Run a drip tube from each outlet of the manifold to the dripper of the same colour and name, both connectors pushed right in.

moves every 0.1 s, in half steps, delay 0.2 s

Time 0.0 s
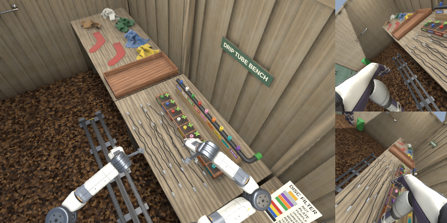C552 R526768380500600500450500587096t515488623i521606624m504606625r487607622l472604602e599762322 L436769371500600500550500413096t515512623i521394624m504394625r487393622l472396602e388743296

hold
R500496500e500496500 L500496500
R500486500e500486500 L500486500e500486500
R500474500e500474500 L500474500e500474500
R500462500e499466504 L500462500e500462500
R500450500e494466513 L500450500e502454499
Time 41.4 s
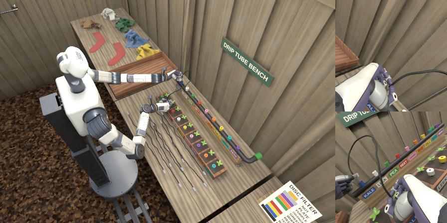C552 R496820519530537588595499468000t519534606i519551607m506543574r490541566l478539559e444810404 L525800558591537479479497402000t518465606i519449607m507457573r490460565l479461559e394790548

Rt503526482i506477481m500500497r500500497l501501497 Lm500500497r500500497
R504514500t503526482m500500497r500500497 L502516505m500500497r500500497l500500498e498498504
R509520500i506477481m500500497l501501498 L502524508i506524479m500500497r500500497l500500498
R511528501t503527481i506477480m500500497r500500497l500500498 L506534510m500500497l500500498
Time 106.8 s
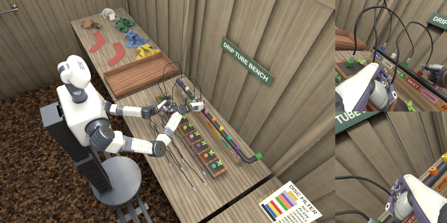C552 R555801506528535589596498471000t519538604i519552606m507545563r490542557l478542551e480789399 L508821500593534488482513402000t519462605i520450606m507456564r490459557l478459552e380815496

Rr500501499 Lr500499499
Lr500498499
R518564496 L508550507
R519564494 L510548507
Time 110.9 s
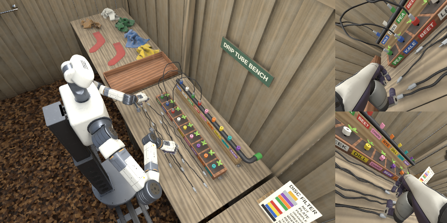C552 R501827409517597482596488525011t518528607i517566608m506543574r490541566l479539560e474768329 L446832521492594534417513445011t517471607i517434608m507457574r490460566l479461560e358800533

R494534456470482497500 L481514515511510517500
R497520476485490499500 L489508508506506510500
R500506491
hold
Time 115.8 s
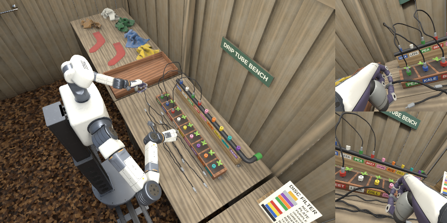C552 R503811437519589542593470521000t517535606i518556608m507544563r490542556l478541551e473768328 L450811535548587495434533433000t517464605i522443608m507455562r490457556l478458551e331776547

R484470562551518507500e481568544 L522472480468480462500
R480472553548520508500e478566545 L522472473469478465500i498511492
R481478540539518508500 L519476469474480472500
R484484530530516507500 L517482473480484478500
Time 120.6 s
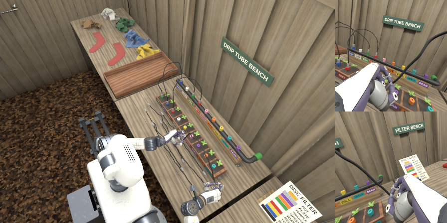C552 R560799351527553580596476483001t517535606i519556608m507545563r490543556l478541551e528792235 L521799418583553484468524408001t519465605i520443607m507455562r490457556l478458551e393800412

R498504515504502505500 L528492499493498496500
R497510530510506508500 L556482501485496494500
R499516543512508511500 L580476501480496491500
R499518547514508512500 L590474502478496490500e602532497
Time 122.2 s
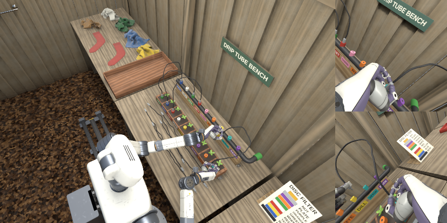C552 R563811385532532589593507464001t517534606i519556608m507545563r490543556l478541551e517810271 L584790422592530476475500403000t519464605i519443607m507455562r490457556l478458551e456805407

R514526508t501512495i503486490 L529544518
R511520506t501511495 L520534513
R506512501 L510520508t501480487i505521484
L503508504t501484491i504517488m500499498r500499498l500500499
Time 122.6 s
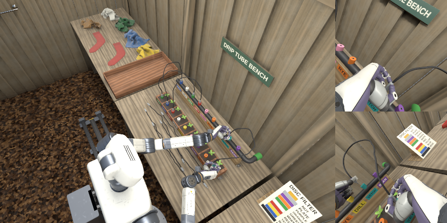C552 R566817389532530590593507464001t518534606i519556608m507545562r490543556l478541551e517810274 L595797425593529477476501403000t519464605i519443607m507455562r490457556l478458551e464801409

Lt500489494i503514491
Lt499492496i502511493m500500499r500499499
Lm500501501
hold
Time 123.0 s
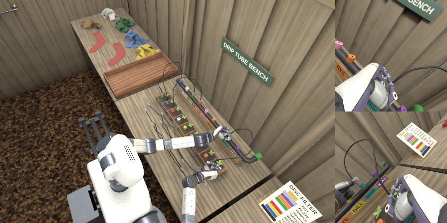C552 R567819389532530590593507464001t518534606i519556608m507545562r490543556l478541551e517810275 L597800426593529477476501403001t519465605i519443607m507454561r490456554l478458550e465801408

Lr500500501l501500501
L499500502
hold
hold
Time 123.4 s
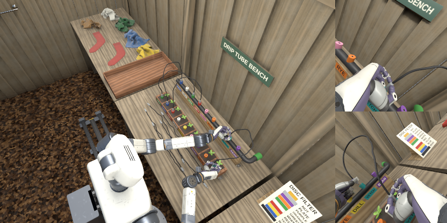C552 R567819389532530590593507464001t518534606i519556608m507545562r490543556l478541551e517810275 L597800426593529477476501403001t518465605i519443607m507455562r490456555l478458550e465801408

hold
hold
R504504500497500489500 L503504504500500491500
R506508501495498479500 L505508507502500483500
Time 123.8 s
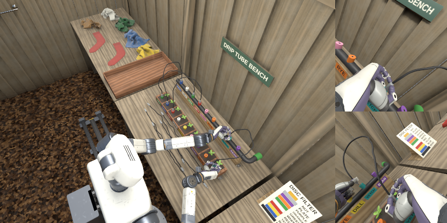C552 R567819389532530590593507464001t518534606i519556608m507545562r490543556l478541551e517810275 L597800427593529477476501403001t518465605i519443607m507455562r490456555l478458550e465801408

R509510500495498484500e507498499 L508512507501500487500t501489494i503513491m500500501
R511510501498500492500e508496502 L508510507t501490495i503511492
R510508503e504498505 L509508505
R504508505e502500505 L507508504
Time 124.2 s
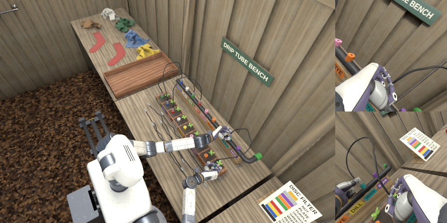C552 R569820389535529589593497464001t518534606i519556608m507545562r490543556l478541551e518810275 L598801428595522477476503403001t518465605i519443607m507455562r490456555l478458550e465802404

R504506505 L505506503
R504506502 L504504500
R502508501 L502508501
R498512499 L500512500
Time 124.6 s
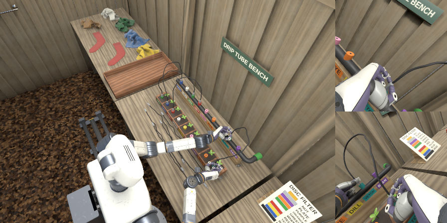C552 R570822390535529589593497464001t518534606i519556608m507545562r490543556l478541551e518809276 L599802428595521477476503403001t518465605i519443607m507455563r490456555l478458550e467802403

R497516501t500513494i503485489 L498516499
R497520501t500516492i503483487m500500501e481508501 L499520497t500488494i503514491r500501500
R497524501t501519490i504481484e475512504 L501524498t500485492i503516489
R497526501t501521488i505479482e476512503 L501526498t501482490i504518486
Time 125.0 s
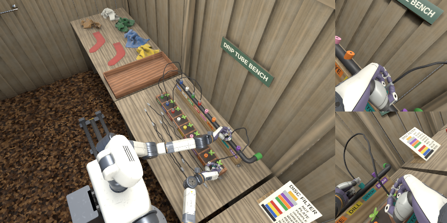C552 R570823390536528589593496464001t519534606i519556608m507545562r490543556l478541551e518810276 L599803428595521477476504403001t519465605i519443607m507455563r490456555l478458550e467802402

R499522502t502523486i505477480e485508503 L500526500t501480488i504521484
Rt503525484i506475477 Lt502478486i505523481
Lt502477485
hold
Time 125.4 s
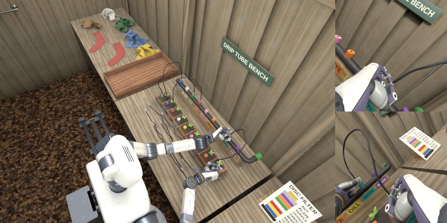C552 R570824390536528589593496464001t518535605i519556608m507545563r490543556l478541551e514811277 L599804428595521477476504403001t519465605i519443607m507455563r490457556l478458550e467803400

R497520501 Li505524480
hold
hold
hold
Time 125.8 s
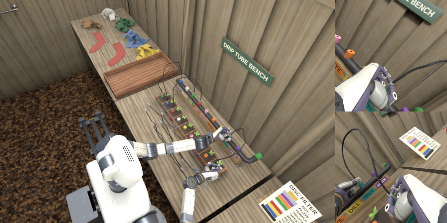C552 R570824390536528589593496464000t519535605i519556608m507545563r490543556l478541551e514811277 L599804428595521477476504403000t519464605i519443607m507455563r490457556l478458550e467803400

hold
R498510499t501513494i503485490 L500510504t500488493i502514491
R499500497t500499500i500499500 L499502506t500501500i500501500
R501498498t500498500i500502500 L500498504t500502500i500498500
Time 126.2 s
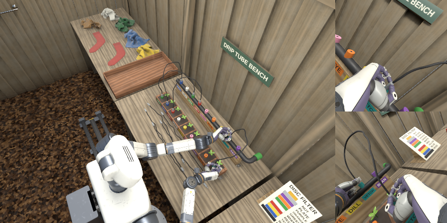C552 R570824390536528589593496464000t519535605i519556608m507545563r490543556l478541551e514811277 L599804428595521477476504403000t519464605i519443607m507455563r490457556l478458550e467803400

R502496501t500496500i500504500 L501494503501500503500t500503500i499497500
R504490502496500503500 L504488502502500508500
R505482503494500503500 L505480503504500514500
R504478502491500504500t500501500 L504476502505500519500e508470548
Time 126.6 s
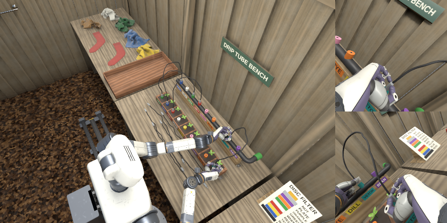C552 R570823390535530589593497464006t519532606i519560608m507545563r490543556l478541551e514811276 L599804428595523477476503403004t519467605i519440608m507455563r490457556l478458550e467802402

R502480501488500505500i500501500m500499505r500498504l500499504 L502480501505500523500i500499500m500501502r500501502l500501501
R500486500t499501501m500500506l500499503 L499488502t499500501m500501506r500502504l500501503
R500496500i499501500m500500506r500498507l501498506 L498496499502500505500l501502506
Rm500500506r500499504l500500503 Li499499500m500500506r500501506l500501504
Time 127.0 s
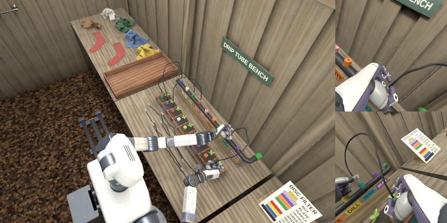C552 R570819390534537586593497464006t519532606i519561608m507544566r490542558l478541553e516810277 L600799429591536479476504403005t519468605i519439607m507456564r490458557l478458551e468797410

Rr500500504l500500503 Lm500500506l501503504
Rt500505500i501495500m500499504r500499504l501499503 Lt499495500i500505500r500501506l500501504
R499502497l501499503 Li500505500
Ri501495500 L497502501i501505500m499500501r500500502
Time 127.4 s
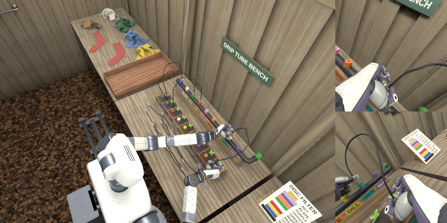C552 R571819390534537586593497464006t518532607i518562608m507544573r490541563l478540557e516810277 L600799429590537479476504403005t518468606i518438608m507456572r490459563l479461557e468797411

R499502497i501495500 Lt500498500i500505500
Ri500495500 L499504502
R500504500t499502499i500494499 L501504503t500498500i500505500
R500508500t500503499i501494498 L502508501t500497500i501505499
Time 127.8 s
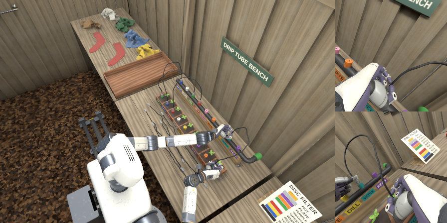C552 R570819390534537586593497464000t518536607i519555609m507543574r490540566l479539560e516810277 L599799429590537479476504403000t517464607i519445608m506456574r490460566l478461559e468797411

R502512501t500505499i501497499 L502512501i501505499
R502514501t501511493i502490493m500500499r500500499l500500499 L502516501499500502500t500500499i501503499
R502514501t502521486i504481485m500500497r500500497l500500497 L502518501t501489494i502511493m500500499r500500499l501500499
Rt504528478i506474477l501500497 Lt502479485i504520484m500500497r500500497l501500497
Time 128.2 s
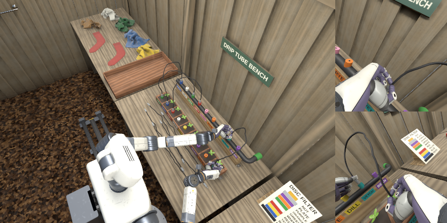C552 R570820390534537587593497464000t518536607i519553609m507543574r490540566l479539560e516810277 L599800429591537479476504403000t518463607i519447609m506456574r490460566l478461559e468797411

Rm500500497r500500497 Lt504472478i506525477
Rt504527480i506476480m500500497r500500497l501501497 Lm500500497r500500497l501500497
Rt504526481m500500497 Lt503473480i506524479m500500497r500500497l501500498
R504514502m500500497r500500497 L503516504m500500497r500500497l500500498
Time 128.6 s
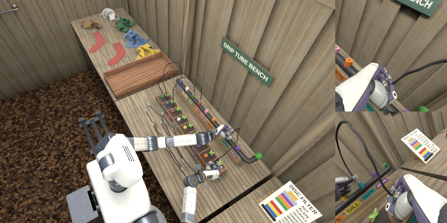C552 R570820390534537587593497465000t518538605i519553606m507544571r490540563l479539557e516810277 L599800429591537479476504403000t519462605i519448607m506456571r490460563l479461557e468797411

R505522503m500500497r500500497l500500498 L504524505m500500497r500500497l500500498
R509530505m500500497l500500498 L506534506m500500497r500500497l500500498
R511540506m500500497r500501497l500501498e502500505 L508546507m500500497l500499498
R513550505i506476482m500500497e502500505 L510558508m500500497r500499498l500499498
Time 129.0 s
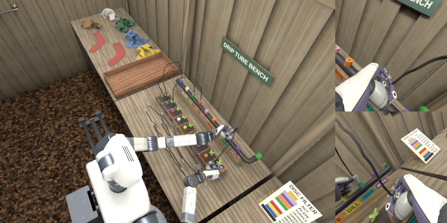C552 R570820390534536587593497465000t518538605i519553606m507544567r490540559l479540553e516810277 L599801429591536479476504403000t519462606i519448607m506456567r491460560l479461554e468797411

R513556505m500501498l500501499e498504504 L510566510
R513556505t503526483r500501499l500501499 L510570510m500499498l500499499
Rm500501499 Lr499499499
R513552501495502504500r499502499 L509562512l500499499
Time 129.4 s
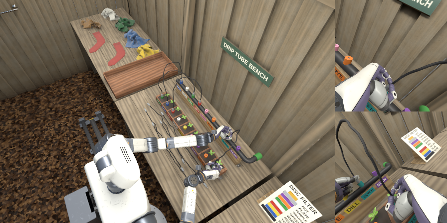C552 R570822391534535587594496465000t519538604i519552605m507544563r490541557l478541552e516810278 L600803428591535478475505403000t519462605i519448607m506456564r491459557l479460552e469797409

Lr499499499
Lr500499499
Lr500498499
hold
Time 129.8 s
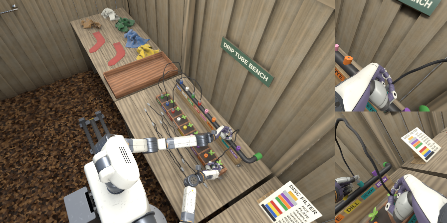C552 R570822391534535587593496465000t519538603i519552605m507545563r490542556l478542551e516810279 L600803428591535478475505403000t519462605i519448606m506455563r490458556l478458551e470797409

hold
R510530499t503524485i505478485m500500501 L506536510t502475483i505522482l500500501
R505510496t501513494i502490494m500499504r500499504l500499501 L503512506t500487493i502511492m500500503r500502504
R504500497t499498501i499506501m499499506r500498508l501498505 L503502506t499502500i499494499m500501508r500504506l501502504
R500496496t499491503i498513502m499498508r500499506l501498508 L498496504t498510501i498487501m500500508r500502509l501502507e491496511
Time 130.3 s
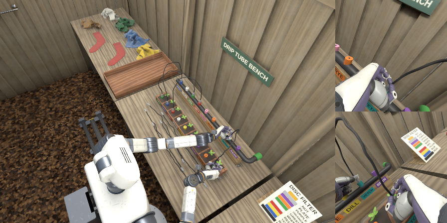C552 R570822391534537587593497464000t519538604i519552605m507545563r490542556l478542551e516810279 L599802428591536479475505403000t519462605i519448607m506455563r490457556l478458551e470797409

R492494486t499489504i498514503m500500506 L475492500t498511502i497485501m500500504
R482492474t498489503i498510502m500500505r500500502l500499504e496498470 L451488498500500500500t498510502m500500502
R471488461498500499500t499497500i499503500r500500502e494500460 L423484490501500503500t500503501i500497501m500500502l500500502
R464486450492500502500t500501499i500499500m500500502r500500502e491500454 L406476485503500506500m500501504r500500501
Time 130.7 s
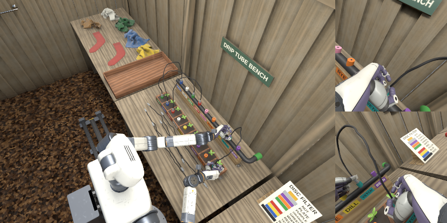C552 R570821389534538586593497464011t518529607i518565608m506543572r490541563l479539559e516811277 L597801429590538479476503403011t517471606i517435607m506456571r490460565l479461558e467798412

R459480446479502509500r500500502e494498460 L393474475503500511500t500498500i500502500
R457474442465502513500i500499500e505494471 L388474470503500515500
R458474440456498514500 L385476468504500518500
R461478442451496514500 L385478468505500521500e425498529
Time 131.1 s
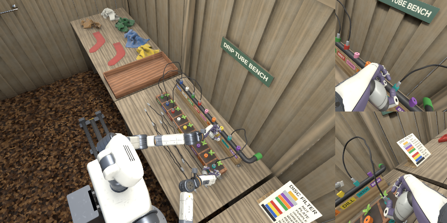C552 R562817378533547582593497463012t517528607i517566608m506543574r490541566l478539560e514811268 L577796425588543480476504403012t517472607i517434608m506457574r490460566l479461559e452802417

R472490448450490509500 L386486471505500523500e431492530
R482502454451482502500 L385498473508500527500e433488530
R493514459451478498500 L386516474508500534500e438486525
R498516462452476496500 L390530476508500539500e445484522
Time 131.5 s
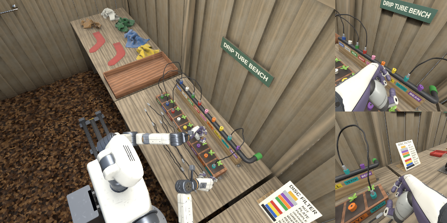C552 R554815366525574562595493470011t517528607i517566608m506543574r490541566l478539560e518809265 L552793419581557483477504403011t517471607i517434608m506457574r490460566l479461559e436801422

R500518463455474495500 L392538484511502543500e446480523
R499520465455474495500 L395546497516506545500e446474527
R499520465455476495500 L404548520525516546500e437454543
R497520464455476495500 L413552546531526547500e427432558
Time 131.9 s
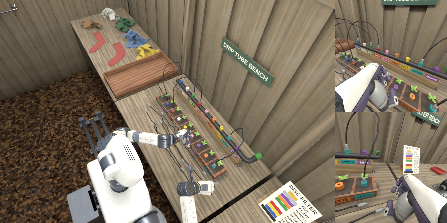C552 R554819357519590538598483491011t517528607i517566608m506543574r490541566l478539560e525804261 L529799415562577487475504403011t517471607i517434608m506457574r490460566l479461559e424798427

R497520464455476495500 L420552566536534547500e424412563
R496520466455474495500 L425552573536538547500e430404557
R495522463455474495500 L429552575538538546500e439402549
R495522463455476495500 L432552574537538545500
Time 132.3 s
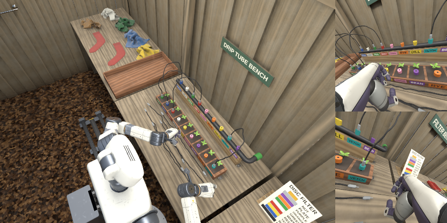C552 R553823348518598510597480515011t517528607i517566608m506543574r490541566l478539560e531800259 L510810426533595498454514412011t517471607i517434608m506457574r490460566l479461559e409786437

R496522466456476496500 L430552573538538544500
R496522466456476496500 L429552575538538544500
R497518469462480495500 L432550570536536543500
R496516475468482496500 L441546561532532538500
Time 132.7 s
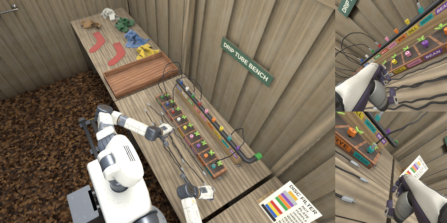C552 R552827340522596482592486538011t517528607i517566608m506543574r490541566l478539560e536796258 L494821442503598520427516433011t517471607i517434608m506457574r490460566l479461559e398766446

R497514480474486497500 L452538549527528531500
R498512483480490498500 L464528537520520522500
R499506490489494499500e509492500 L478516520511510513500
hold
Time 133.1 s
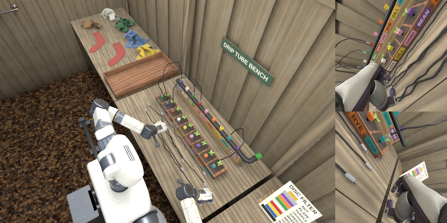C552 R552830334528589465586493551011t517528607i517566608m506543574r490541566l478539560e538794258 L482829455486590542411507454011t517471607i517434608m506457574r490460566l479461559e393756448

hold
hold
hold
B500502500
B500510500
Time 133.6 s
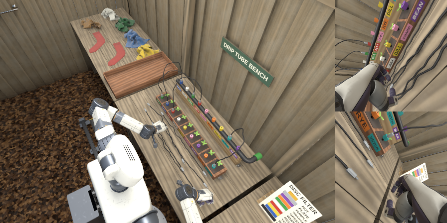C552 R551831333529588463585494552011t517528607i517566608m506543574r490541566l478539560e539793258 L480831457484588545410505457011t517471607i517434608m506457574r490460566l479461559e393755448

B500524500
B500540500
B499550500
B499550500
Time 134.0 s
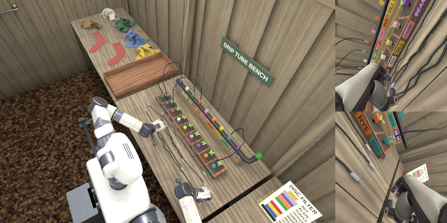C552 R549831337529588463585494552011t517528607i517566608m506543574r490541566l478539560e537793261 L478830461484588545410505457011t517471607i517434608m506457574r490460566l479461559e391755451

B499542500
B499528500
hold
hold
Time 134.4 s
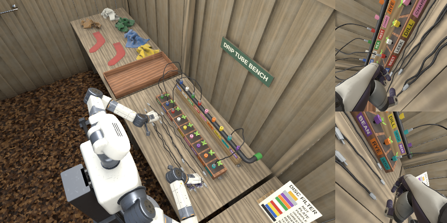C552 R538831356529588462585494552011t517528607i517566608m506543574r490541566l478539560e527793279 L466831480484588544410506456011t517471607i517434608m506457574r490460566l479461559e381755469

hold
hold
hold
hold
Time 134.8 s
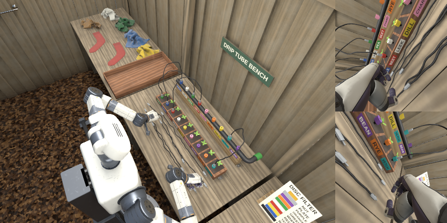C552 R539831355529588463585494552011t517528607i517566608m506543574r490541566l478539560e526793281 L467830479484588545410505457011t517471607i517434608m506457574r490460566l479461559e379755471

hold
hold
R500514500 L501516498
R499528502 L497532501
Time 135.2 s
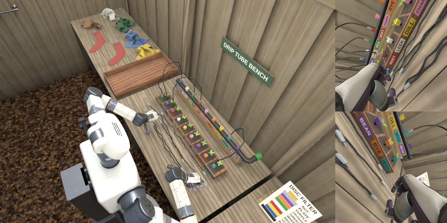C552 R538831356529588463585494552011t517528607i517566608m506543574r490541566l478539560e526793281 L467831480484588545410506457011t517471607i517434608m506457574r490460566l479461559e379755471

R498536504 L495542502500502500500
R498536504 L497542501
R498536504 L497540501
R498534504 L498540499
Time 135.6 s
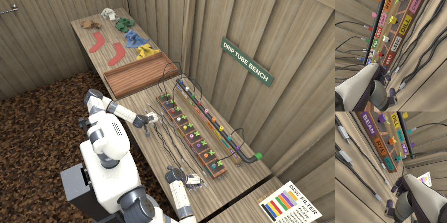C552 R538836356529588462585494552011t517528607i517566608m506543574r490541566l478539560e524794281 L466837480484588545410505457011t517471607i517434608m506457574r490460566l479461559e379758470

R498532504 L496538498
R499532502 L493536496
R499530502 L485522494500496500500
R500526500 L481510489498492499500
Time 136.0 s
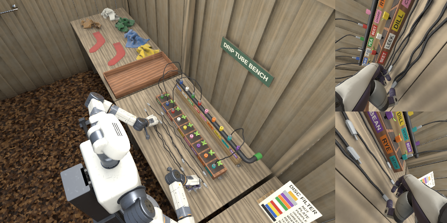C552 R538843357529588462585494552011t517528607i517566608m506543574r490541566l478539560e522796281 L466845480484588545410505457011t517471607i517434608m506457574r490460566l479461559e380763468

R500520500e502500501 L489508494
R501516498 L498512499
hold
R500504500 L502504501
